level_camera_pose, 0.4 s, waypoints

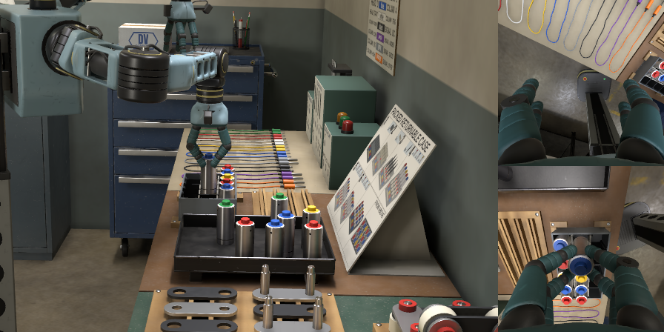R -78 453 1757, 0 100 0, -100 0 -2, 9, tips 19 -12 130, 19 13 131, -19 15 131, -19 -14 131. L -181 266 2235, 0 100 0, 44 0 -90, 112, tips 19 66 131, 19 -66 131, -19 -66 131, -19 66 131. Base. Camera 603, 1 26 97, 100 -3 0
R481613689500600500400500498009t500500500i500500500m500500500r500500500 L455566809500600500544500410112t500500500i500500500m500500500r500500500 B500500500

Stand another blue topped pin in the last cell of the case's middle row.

R480617689500600500400500498000t499510496i500481491m500482492r500520491
